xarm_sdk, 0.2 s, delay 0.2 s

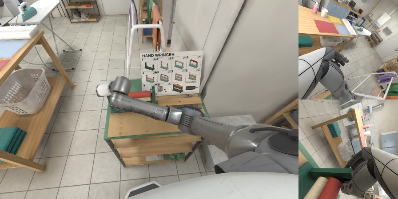R 695 60 154, 61 -11 -79, 20 98 2, 37, tips 14 24 134, 25 77 135, 6 77 135, -11 76 131. L 591 240 644, 61 -69 -39, -58 -72 37, 104, tips 9 10 133, 25 -112 135, 6 -113 135, -11 -113 131. Base. Head -17 52. Camera 128 -20 755, 59 -18 -79, -29 -96 0
right.set_servo_cartesian([694.8, 59.7, 153.9, 178.4, 38.2, 167.5])
right.set_gripper_position(303)
right.move_thumb(14.2, 23.9, 133.8)
right.move_index(25.2, 77.3, 135.4)
right.move_middle(6.4, 76.8, 134.9)
right.move_ring(-11.3, 76.4, 131.3)
left.set_servo_cartesian([590.7, 239.5, 643.5, 136.5, -57.4, -0.3])
left.set_gripper_position(850)
left.move_thumb(8.8, 9.9, 133.1)
left.move_index(24.9, -112.5, 134.8)
left.move_middle(6.5, -112.5, 135.3)
left.move_ring(-11.4, -113.3, 131.3)
base.move(0.0, 0.0, 0.0)
head.move(-17.1, 51.7)

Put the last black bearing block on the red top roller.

right.set_servo_cartesian([668.5, 63.1, 173.6, 177.6, 38.2, 166.4])
right.set_gripper_position(299)
right.move_thumb(14.0, 23.8, 133.7)
right.move_index(25.1, 76.3, 135.4)
right.move_middle(6.3, 77.7, 134.9)
right.move_ring(-11.3, 77.1, 131.3)
left.set_servo_cartesian([590.6, 239.4, 643.5, 136.7, -57.4, -0.4])
